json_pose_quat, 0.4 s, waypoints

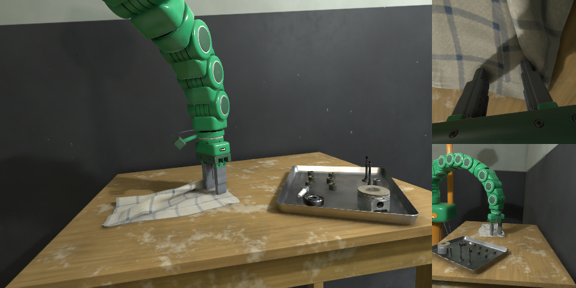R 469 635 764, -1 1 -100, -46 89 1, 43. Camera 415 1 985, 10 98 -16, 99 -12 -8
{"arm": {"position": [0.469, 0.635, 0.764], "rotation": [0.003, 0.239, -0.971, -0.004], "gripper": 0.043}}

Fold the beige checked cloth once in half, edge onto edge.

{"arm": {"position": [0.465, 0.643, 0.763], "rotation": [0.003, 0.239, -0.971, -0.005], "gripper": 0.023}}
